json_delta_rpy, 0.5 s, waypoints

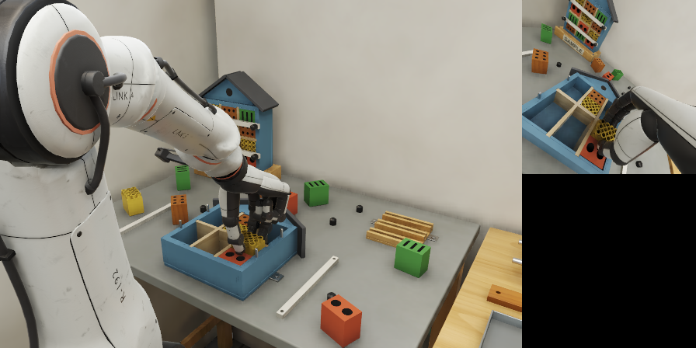R 442 239 910, 0 0 -100, 97 24 1, 35, tips 22 37 176, 33 94 177, 9 93 178, -14 61 79, -31 60 73. Base. Camera -73 -354 1384, 63 67 -39, 73 -69 -2

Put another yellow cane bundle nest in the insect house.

{"arm": {"position": {"x": -0.1, "y": 0.0, "z": 0.2}, "grip": 0.29, "thumb": {"thumb_x": 0.0, "thumb_y": -1.5, "thumb_z": 0.0}, "index": {"index_x": 0.2, "index_y": 2.8, "index_z": 0.1}, "middle": {"middle_x": 0.1, "middle_y": 1.7, "middle_z": 0.0}, "ring": {"ring_x": -0.2, "ring_y": 0.4, "ring_z": -0.4}, "little": {"little_x": 0.9, "little_y": -1.0, "little_z": 0.7}}, "base": {"forward": -0.9, "left": -0.7, "turn_left": 0.0}}
